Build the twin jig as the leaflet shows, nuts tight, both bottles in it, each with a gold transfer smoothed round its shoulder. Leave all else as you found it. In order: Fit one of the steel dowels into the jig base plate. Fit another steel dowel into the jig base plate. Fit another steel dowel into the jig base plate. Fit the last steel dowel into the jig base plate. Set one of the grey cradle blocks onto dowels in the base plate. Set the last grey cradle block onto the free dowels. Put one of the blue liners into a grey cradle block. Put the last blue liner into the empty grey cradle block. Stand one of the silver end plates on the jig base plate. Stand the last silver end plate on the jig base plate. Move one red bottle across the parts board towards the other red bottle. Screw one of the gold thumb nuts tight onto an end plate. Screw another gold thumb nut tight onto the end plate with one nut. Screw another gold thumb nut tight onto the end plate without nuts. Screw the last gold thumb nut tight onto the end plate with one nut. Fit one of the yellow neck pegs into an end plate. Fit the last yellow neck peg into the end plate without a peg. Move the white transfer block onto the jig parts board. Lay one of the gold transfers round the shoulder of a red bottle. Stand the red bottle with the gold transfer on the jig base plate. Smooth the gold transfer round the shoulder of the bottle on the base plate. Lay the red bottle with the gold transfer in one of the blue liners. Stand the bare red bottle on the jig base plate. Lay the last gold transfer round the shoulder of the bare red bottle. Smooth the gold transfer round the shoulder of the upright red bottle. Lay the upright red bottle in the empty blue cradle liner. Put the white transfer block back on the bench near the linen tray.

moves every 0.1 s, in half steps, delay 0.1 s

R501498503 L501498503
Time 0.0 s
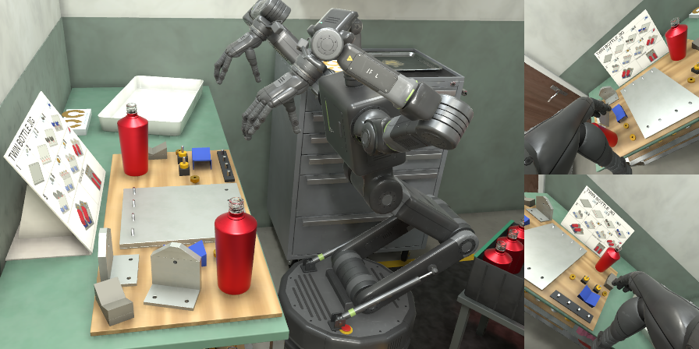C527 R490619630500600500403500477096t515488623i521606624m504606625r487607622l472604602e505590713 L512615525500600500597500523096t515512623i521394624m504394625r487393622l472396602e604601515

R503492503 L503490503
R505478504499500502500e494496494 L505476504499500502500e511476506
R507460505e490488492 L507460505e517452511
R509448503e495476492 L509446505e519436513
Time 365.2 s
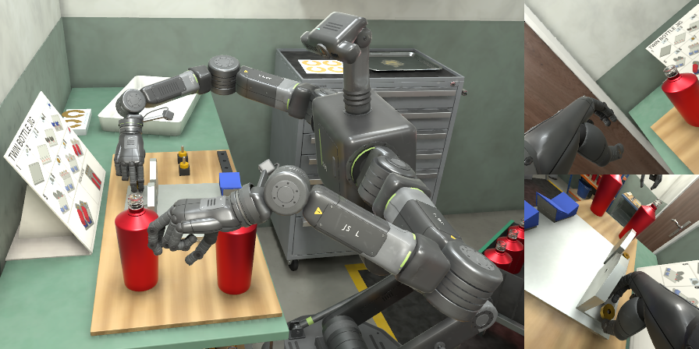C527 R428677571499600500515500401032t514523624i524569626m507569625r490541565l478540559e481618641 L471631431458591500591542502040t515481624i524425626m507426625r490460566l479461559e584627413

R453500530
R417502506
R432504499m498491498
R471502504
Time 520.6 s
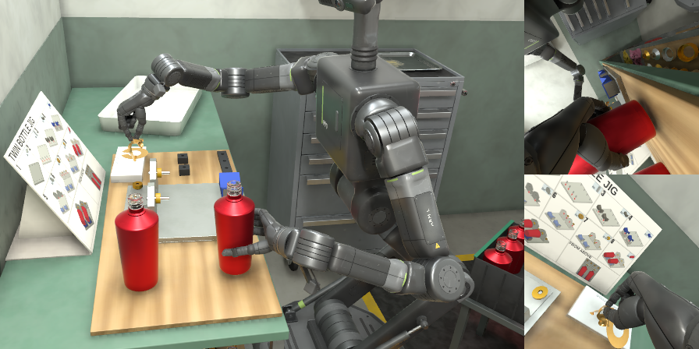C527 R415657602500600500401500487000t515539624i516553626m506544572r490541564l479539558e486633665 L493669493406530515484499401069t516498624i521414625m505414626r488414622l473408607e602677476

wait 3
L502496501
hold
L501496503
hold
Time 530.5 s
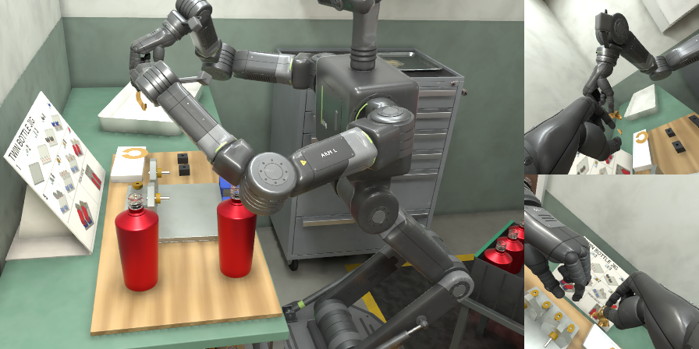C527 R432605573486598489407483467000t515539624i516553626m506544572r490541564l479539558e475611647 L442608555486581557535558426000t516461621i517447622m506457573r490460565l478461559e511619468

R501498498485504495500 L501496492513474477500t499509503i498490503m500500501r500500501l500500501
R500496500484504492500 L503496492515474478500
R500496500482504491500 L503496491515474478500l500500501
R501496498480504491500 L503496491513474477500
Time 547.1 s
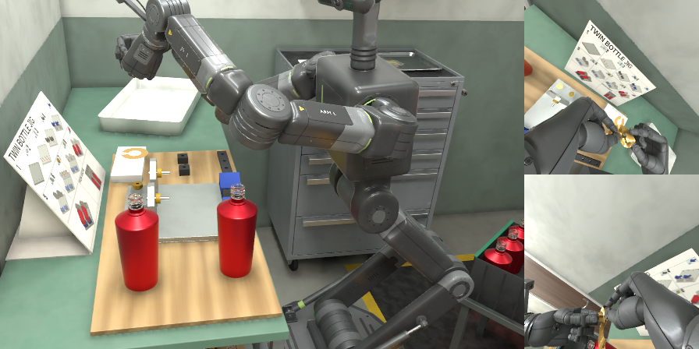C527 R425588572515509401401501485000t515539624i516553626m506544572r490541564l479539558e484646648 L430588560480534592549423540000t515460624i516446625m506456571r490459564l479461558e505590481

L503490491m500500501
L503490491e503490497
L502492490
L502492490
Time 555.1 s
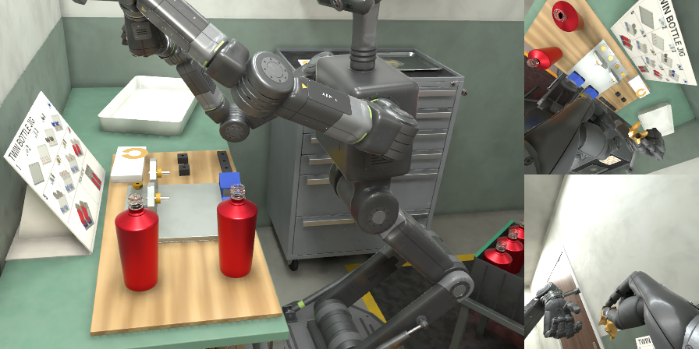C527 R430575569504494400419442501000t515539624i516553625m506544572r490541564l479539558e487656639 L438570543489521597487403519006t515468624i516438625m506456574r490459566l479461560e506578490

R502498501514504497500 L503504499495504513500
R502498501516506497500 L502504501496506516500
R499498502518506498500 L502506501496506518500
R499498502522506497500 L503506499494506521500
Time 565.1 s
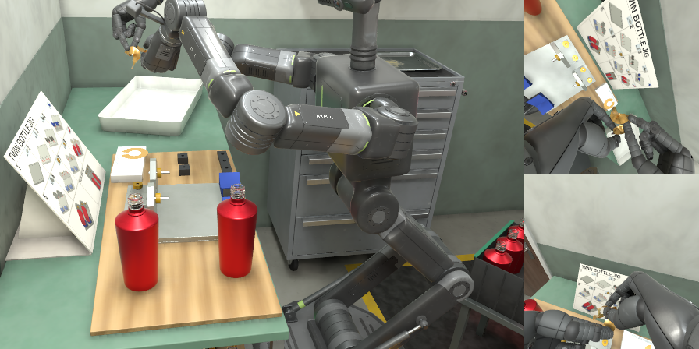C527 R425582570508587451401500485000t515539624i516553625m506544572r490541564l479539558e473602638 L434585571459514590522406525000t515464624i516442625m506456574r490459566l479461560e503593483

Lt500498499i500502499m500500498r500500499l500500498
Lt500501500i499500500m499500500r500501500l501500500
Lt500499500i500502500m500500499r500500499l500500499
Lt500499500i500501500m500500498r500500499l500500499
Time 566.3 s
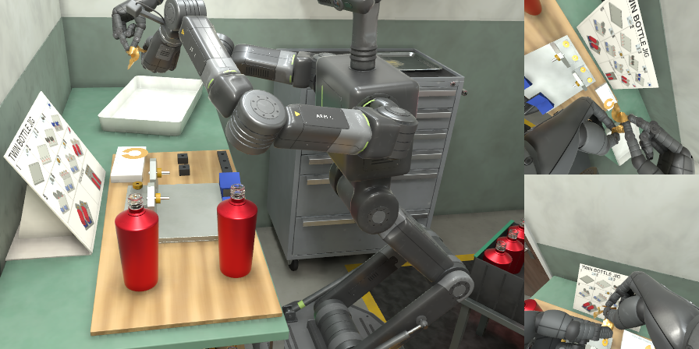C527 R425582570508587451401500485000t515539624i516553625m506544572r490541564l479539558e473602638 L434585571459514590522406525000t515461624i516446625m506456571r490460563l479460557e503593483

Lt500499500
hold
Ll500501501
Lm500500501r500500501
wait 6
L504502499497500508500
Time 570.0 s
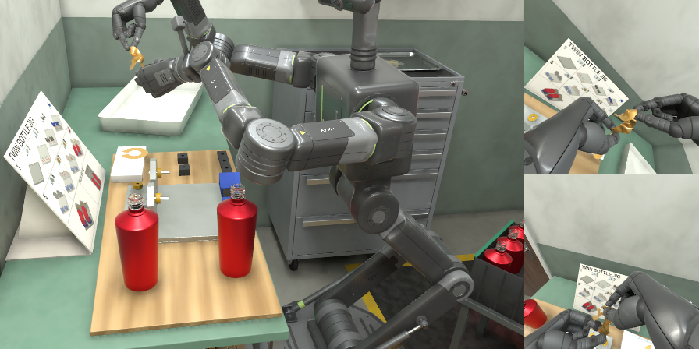C527 R425582570508587451401500485000t515539624i516553625m506544572r490541564l479539558e473602638 L433597569461518590583464543000t515461624i516446625m506456572r490460564l479461557e508604471

L492508493493510519500e506514489
L492508493493508519500e505516491
L491506495492508521500
L491504495493508519500
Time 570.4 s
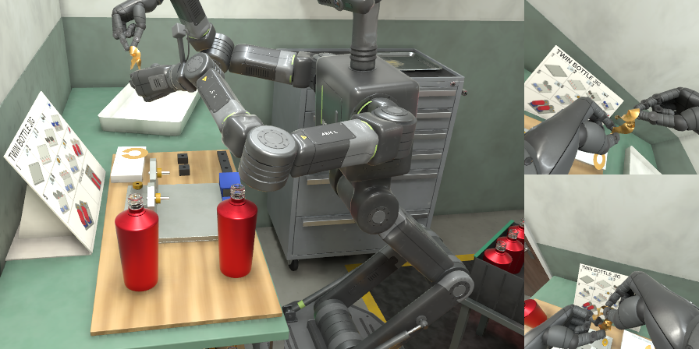C527 R425582569508587451401500485000t515539624i516553625m506544572r490541564l479539558e473602638 L431598568464517592589478539000t515461624i516446625m506456572r490460564l479461557e509607469

L491504495494508517500
L491500495494508517500
L489500496494508517500
L489500496495508515500
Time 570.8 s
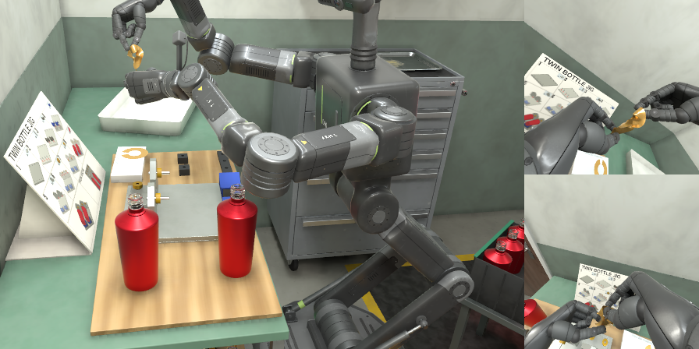C527 R425582569508587451401500485000t515539624i516553625m506544572r490541564l479539558e473602638 L429599567468518593594492534000t515461624i516446625m506456572r490460564l479461557e510609468

L491500497496508516500
L491500497496506516500
L492500497495506513500
L494500498496504511500
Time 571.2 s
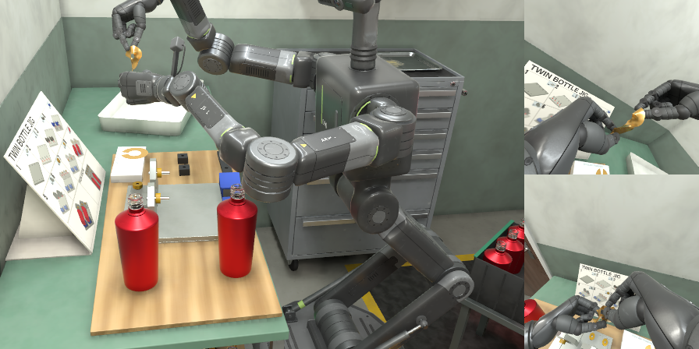C527 R425582569508587451401500485000t515539624i516553625m506544572r490541564l479539558e473602638 L426600566471518594596504529000t515461624i516446625m506456572r490460564l479461557e510611468

L499498497497502508500
L500498500499502504500
hold
hold
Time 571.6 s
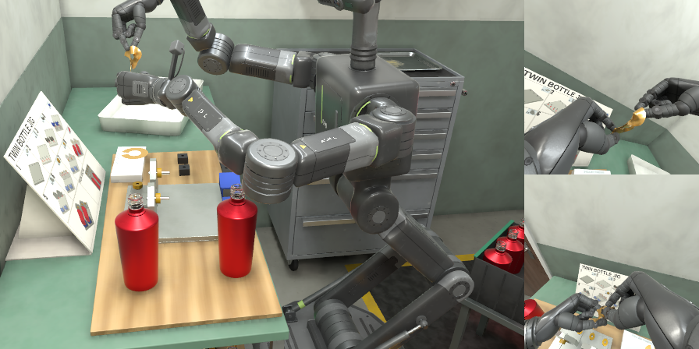C527 R425582569508587451401500485000t515539624i516553625m506544572r490541564l479539558e473602638 L425600566472518594596508527000t515461624i516446625m506456572r490460564l479461557e510611468

hold
hold
hold
hold
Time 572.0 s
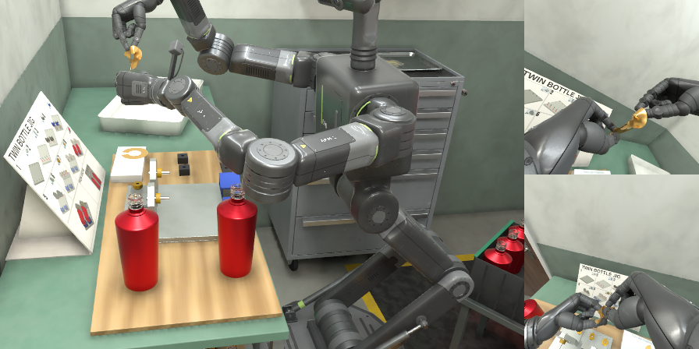C527 R425582569508587451401500485000t515539624i516553625m506544572r490541564l479539558e473602638 L425600566472518594596508527000t515461624i516446625m506456572r490460564l479461557e510611468

hold
hold
hold
hold
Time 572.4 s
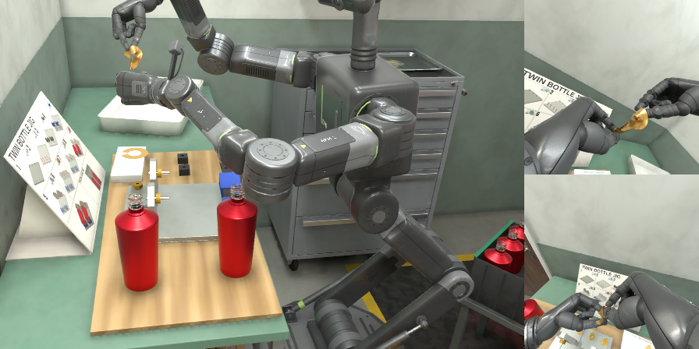C527 R425582569508587451401500485000t515539624i516553625m506544572r490541564l479539558e473602638 L425600566472518594596508527000t515461624i516446625m506456572r490460564l479461557e510611468

hold
hold
hold
hold
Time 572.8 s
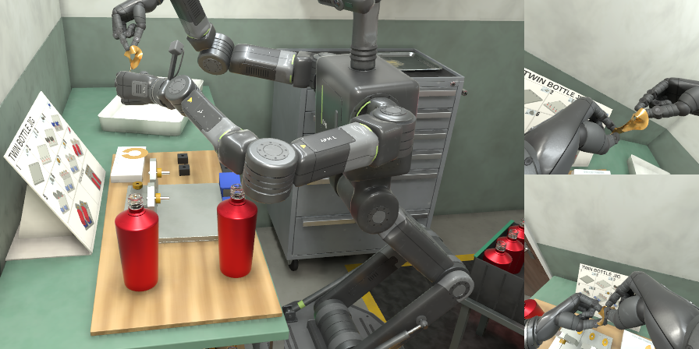C527 R425582569508587451401500485000t515539624i516553625m506544572r490541564l479539558e473602638 L425600566472518594596508527000t515461624i516446625m506456572r490460564l479461557e510611468

hold
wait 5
L503500499
L503502499
L503502499
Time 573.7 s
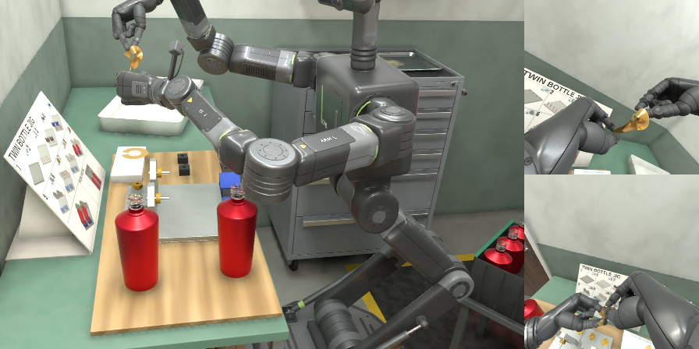C527 R425582569508587451401500485000t515539624i516553625m506544572r490541564l479539558e473602638 L425601566472518594596508527000t515461624i516446625m506456572r490460564l479461557e510611468

L504502499
L504502499
L502502501
hold
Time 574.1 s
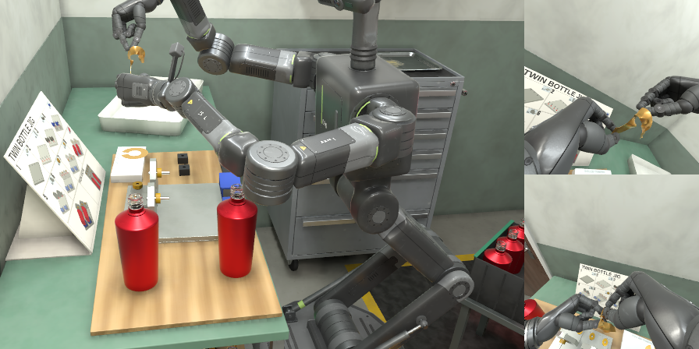C527 R425582569508587451401500485000t515539624i516553625m506544572r490541564l479539558e473602638 L425602566472518594596508527000t515461624i516446625m506456572r490460564l479461557e510612468

hold
Rt500499500i500503500m500500502r500500502l500500501
hold
Rl500500501
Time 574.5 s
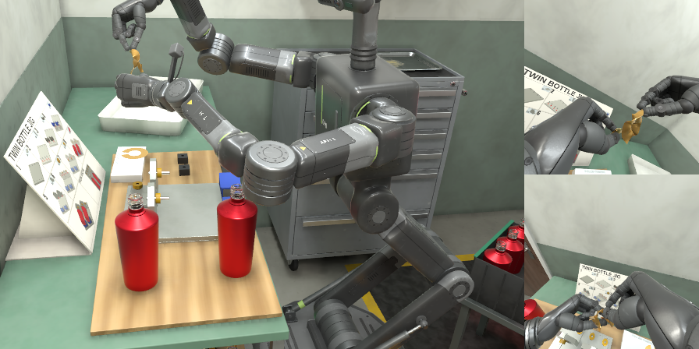C527 R425582569508587451401500485000t515538624i517554625m506543574r490541565l479539559e473602638 L425602566472518594596508527000t515461624i516446625m506456572r490460564l479461557e510612468

Rr500499501
hold
hold
hold
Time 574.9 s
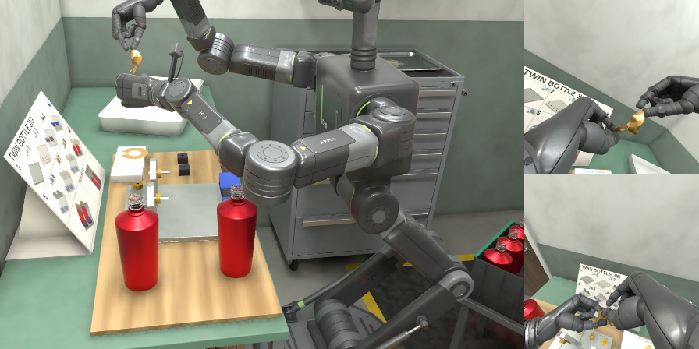C527 R425582569508587451401500485000t515538624i516555625m506544574r490540566l479539559e473602638 L425602566472518594596508527000t515461624i516446625m506456572r490460564l479461557e510612468

hold
hold
hold
hold
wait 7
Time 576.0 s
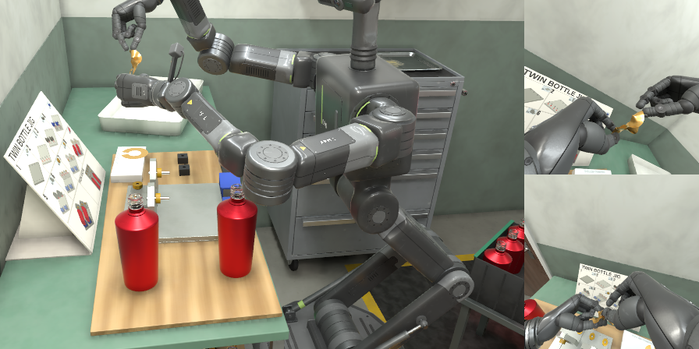C527 R425582569508587451401500485000t515538624i516555625m506544574r490540566l479539559e473602638 L425602566472518594596508527000t515461624i516446625m506456572r490460564l479461557e510612468

hold
hold
hold
hold
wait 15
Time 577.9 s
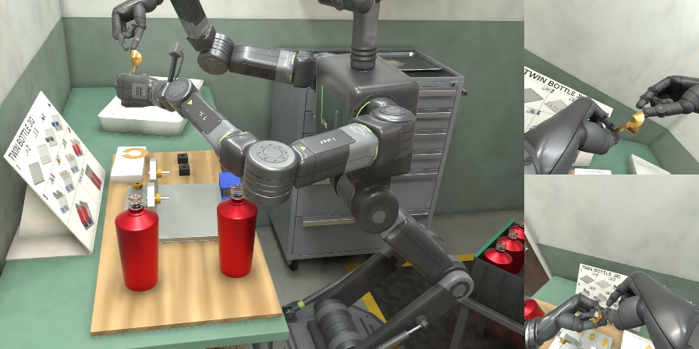C527 R425582569508587451401500485000t515538624i516555625m506544574r490540566l479539559e473602638 L425602566472518594596508527000t515461624i516446625m506456572r490460564l479461557e510612468

hold
hold
hold
hold
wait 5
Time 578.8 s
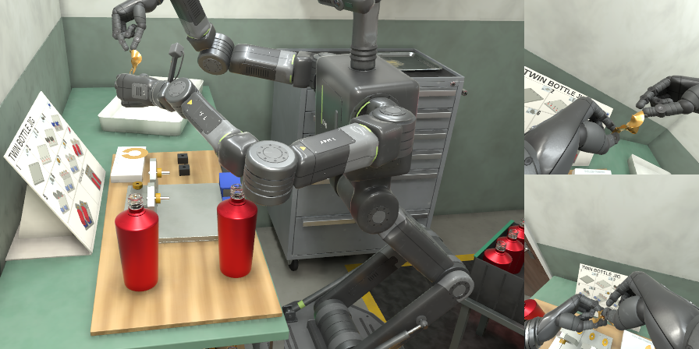C527 R425582569508587451401500485000t515538624i516555625m506544574r490540566l479539559e473602638 L425602566472518594596508527000t515461624i516446625m506456572r490460564l479461557e510612468

hold
hold
hold
hold
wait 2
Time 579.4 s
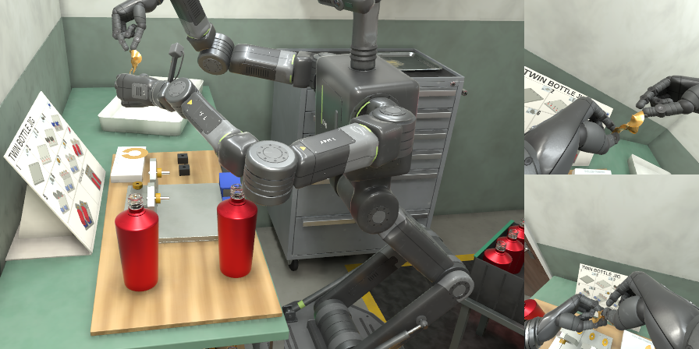C527 R425582569508587451401500485000t515538624i516555625m506544574r490540566l479539559e473602638 L425602566472518594596508527000t515461624i516446625m506456572r490460564l479461557e510612468

hold
hold
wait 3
R502484507t500495500i499505500
R498474518499500502500t500493500i499507500
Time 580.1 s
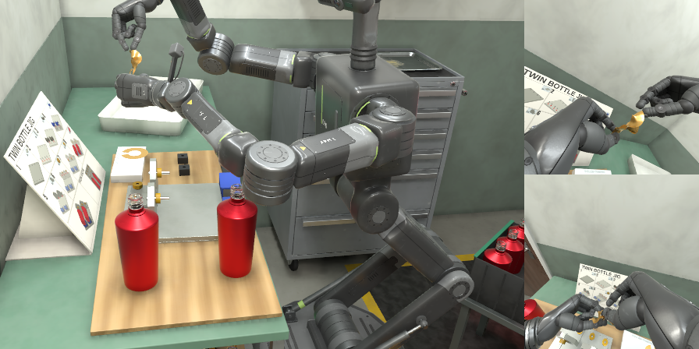C527 R425582570508587451401500485000t515538624i516556625m506544574r490540566l479539559e473602638 L425602566472518594596508527000t515461624i516446625m506456572r490460564l479461557e510612468

R490488535498502510500
R480518548497504520500e508534554
R469542561495504530500e515568571
R463556567494506534500e523584577 L502498501
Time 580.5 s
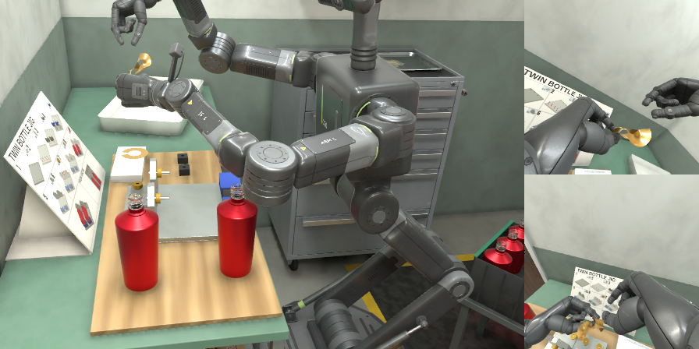C527 R421582577498586449401490487007t515531624i516562625m506544574r490540566l479539559e475608647 L425602566472518594596508527000t515461624i516446625m506456572r490460564l479461557e510612468

R464566559493506536500
R465570543495506537500
R468580512495506538500
R472586483493506536500
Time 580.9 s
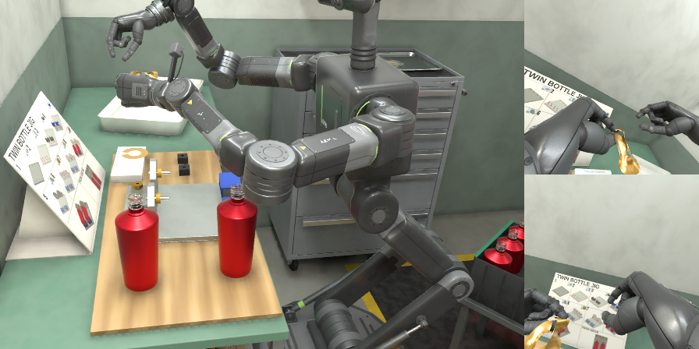C527 R412597589473580446407464492007t515531624i516562625m506544574r490540566l479539559e482627660 L425602566472518594596508527000t515461624i516446625m506456572r490460564l479461557e510612468

R479588465494504534500
R484580456495504530500
R491564448496504522500
R496550445498502516500
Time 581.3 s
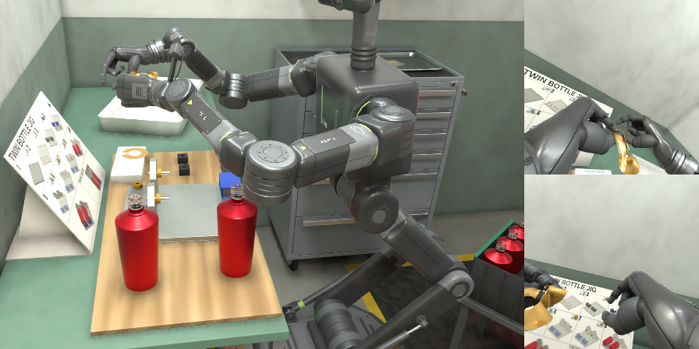C527 R406614581454570445418443497007t515531624i516562625m506544574r490540566l479539559e487644658 L425602566472518594596508527000t515461624i516446625m506456572r490460564l479461557e510612468

R501532451498500512500
R503524463497502508500
R504514478
R502504490
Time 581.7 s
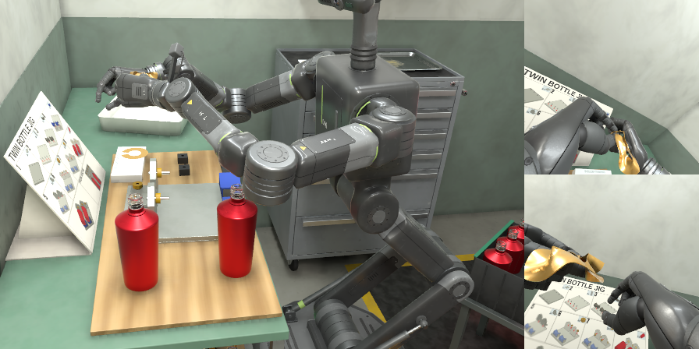C527 R406621572448565444422437498007t515531624i516562625m506544574r490540566l479539559e488650653 L425602566472518594596508527000t515461624i516446625m506456572r490460564l479461557e510612468

R501500496
hold
hold
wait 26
R519496511502496507500
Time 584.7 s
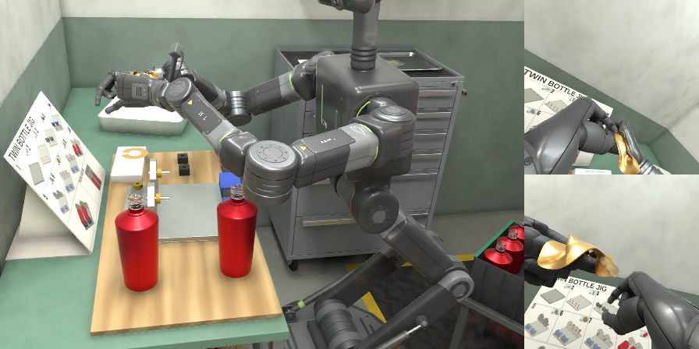C527 R406622571448565444422437499007t515531624i516562625m506544574r490540566l479539559e488650652 L425602566472518594596508527000t515461624i516446625m506456572r490460564l479461557e510612468

R539492527501494515500
R560490545498490523500e546514572
R573488556499488527500e562510588
R580486561500486530500
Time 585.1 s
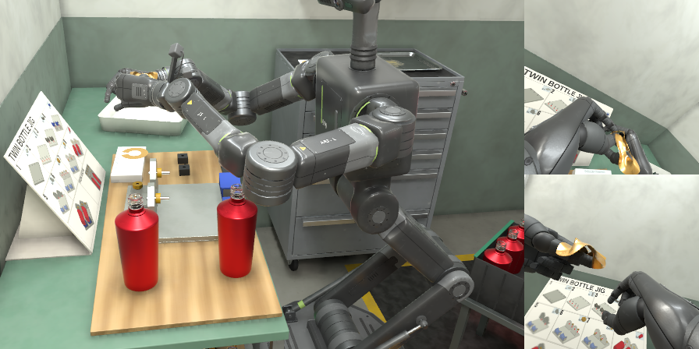C527 R414621578444558441431428495007t515531624i516562625m506544574r490540566l479539559e498653666 L425602566472518594596508527000t515461624i516446625m506456572r490460564l479461557e510612468

R581482557499486532500
R576476538499484532500
R568464518498484533500
R559454500498484533500
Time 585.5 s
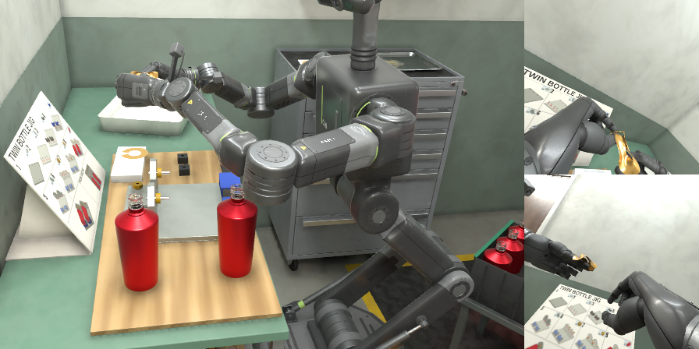C527 R430616588439545435450414489007t515531624i516562625m506544574r490540566l479539559e512653680 L425602566472518594596508527000t515461624i516446625m506456572r490460564l479461557e510612468

R553448488500486534500
R551444482501486532500
R549446482499486532500
R538452478499486527500
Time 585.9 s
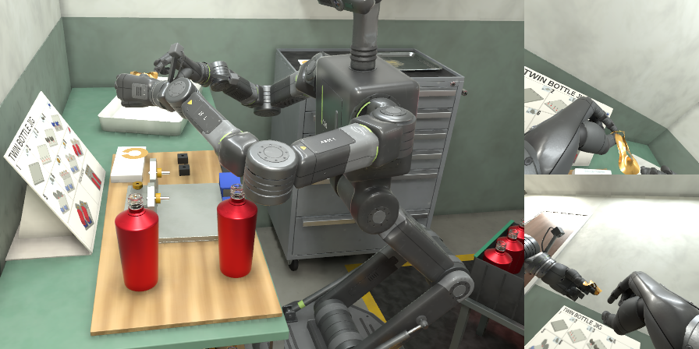C527 R441605586437529428473405485007t515531624i516562625m506544574r490540566l479539559e514653682 L425602566472518594596508527000t515461624i516446625m506456572r490460564l479461557e510612468

R524462475499490521500
R504474472500494513500
R491486473
R490494481
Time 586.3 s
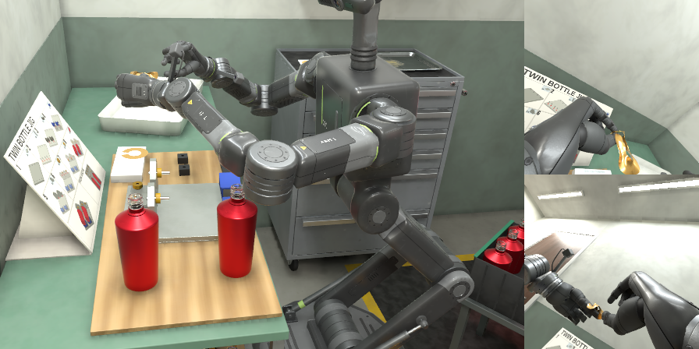C527 R444598581438521424487402484007t515531624i516562625m506544574r490540566l479539559e509652678 L425602566472518594596508527000t515461624i516446625m506456572r490460564l479461557e510612468

R496498492
hold
R503498499
hold
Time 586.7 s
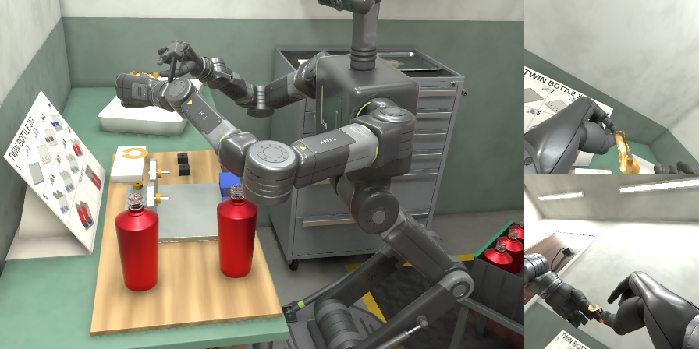C527 R443598579438521424487402484007t515531624i516562625m506544574r490540566l479539559e508652677 L425602566472518594596508527000t515461624i516446625m506456572r490460564l479461557e510612468

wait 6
R503498497
hold
hold
hold
R495500490
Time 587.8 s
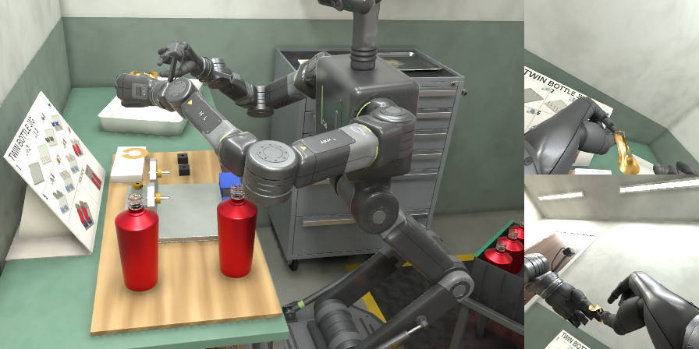C527 R443598579438521424486402484007t515531624i516562625m506544574r490540566l479539559e508652677 L425602566472518594596508527000t515461624i516446625m506456572r490460564l479461557e510612468

R490502481
R487504478
R488502481
R491502484
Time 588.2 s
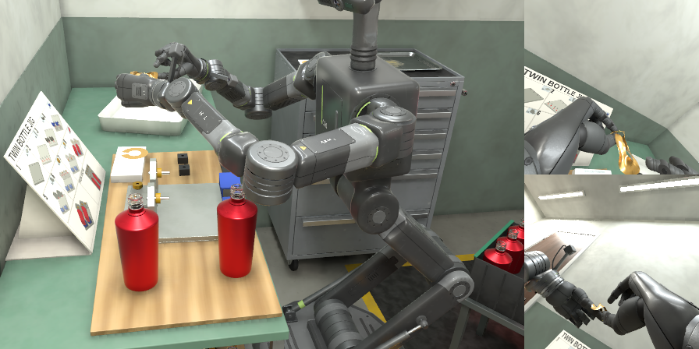C527 R440599576438521424486402484007t515531624i516562625m506544574r490540566l479539559e505654673 L425602566472518594596508527000t515461624i516446625m506456572r490460564l479461557e510612468

R494498487
R497498490
hold
R503498499
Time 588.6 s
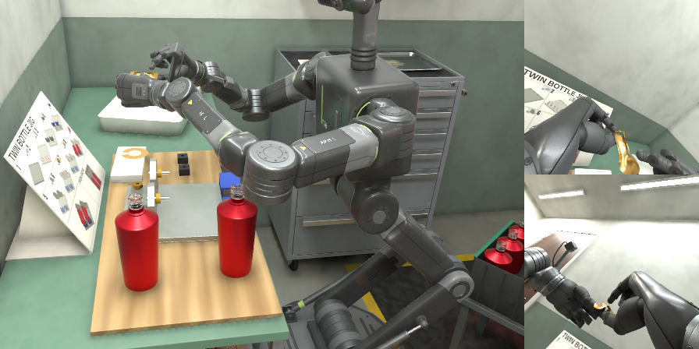C527 R439599573438521424487402484007t515531624i516562625m506544574r490540566l479539559e503654671 L425602566472518594596508527000t515461624i516446625m506456572r490460564l479461557e510612468

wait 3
Rt499504500i500495500
hold
Rt500504500i501495500
Rt500504500
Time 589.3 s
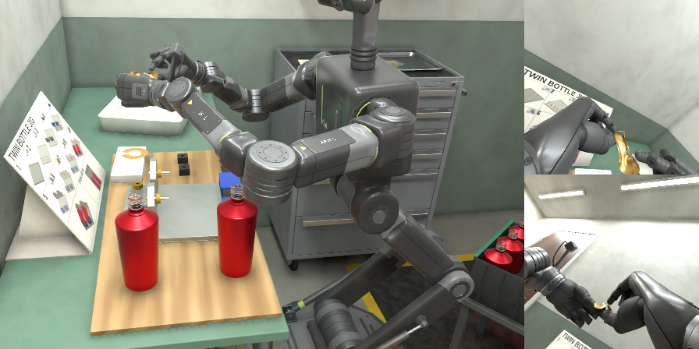C527 R439599574438521424486402484002t515534624i516558626m506544574r490540566l479539559e503654672 L425602566472518594596508527000t515461624i516446625m506456572r490460564l479461557e510612468

Rt501502499i501497499m500500499r500500499l500500499
Rt500501500i500499500m499500500r499500500l500500501
Rt500501500i500498500l501500500
Ri500498500m500500499r500501499l500500499
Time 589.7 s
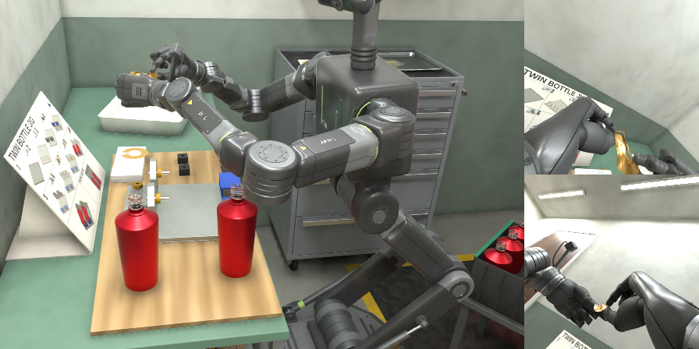C527 R439599574438521424486402484000t515537624i517556625m506544574r490540566l479539560e503654672 L425602566472518594596508527000t515461624i516446625m506456572r490460564l479461557e510612468

Rt500502500m501500498r500501498
Ri500498499m501500497r500500497l500501498
Rr500500498
hold
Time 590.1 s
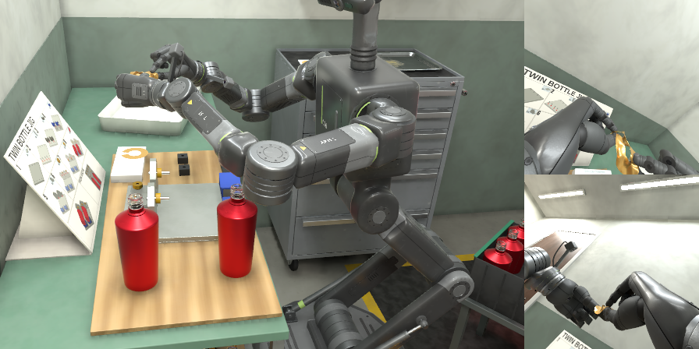C527 R439599574438521424486402484000t515538624i517553625m507544571r490540564l478539558e503654672 L425602566472518594596508527000t515461624i516446625m506456572r490460564l479461557e510612468

hold
Rl500500499
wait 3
Rm500500499l501500500
hold
hold
Lm500500501l500500501
Lt500503500i500497500r500500501
Lt500506500i499493500m500500502r500500502l500500502
Lt500507500i499492500m500500502
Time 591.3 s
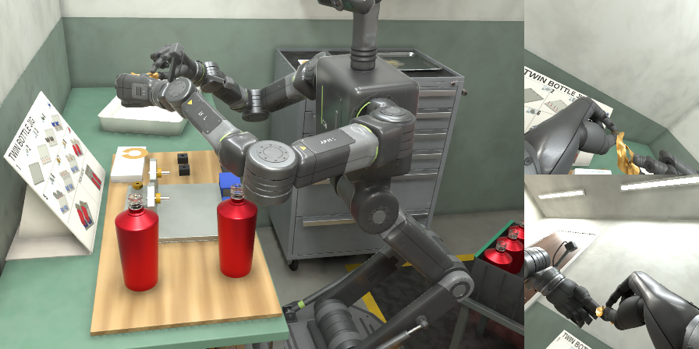C527 R439599574438521424486402484000t515538624i517553625m507544570r490541563l479540557e503654672 L425602566472518594596508527000t515462624i516445625m506456572r490460564l479461558e510612468

Li499494500
Lt500503500
hold
hold
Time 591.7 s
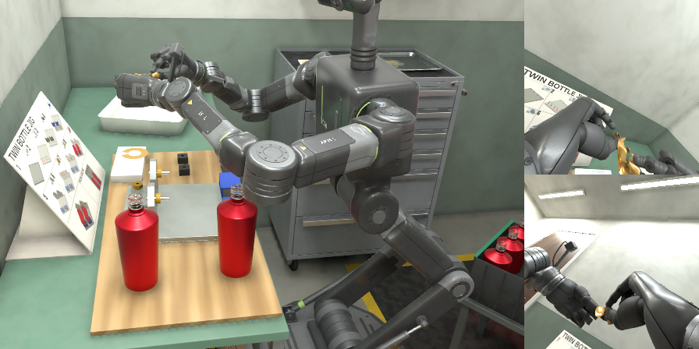C527 R439599574438521424486402484000t515538624i517553625m507544570r490541563l479540557e503654672 L425602566472518594596508527006t515468624i515438625m506456574r490460566l479461560e510612468

hold
L499498497
L496500499
L494504498
L494508498
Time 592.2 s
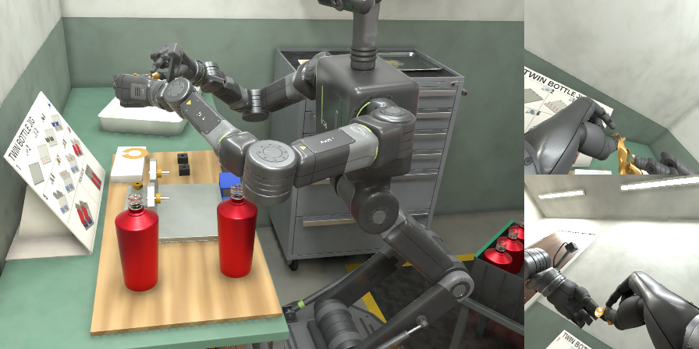C527 R439599574438521424486402484000t515538624i517553625m507544570r490541563l479540557e503654672 L424602566472518594596508527006t515468624i515438625m506456574r490460566l479461560e510612468

L493512495
L493516495e499506502
L492522493e499510502
L493524491e503514499
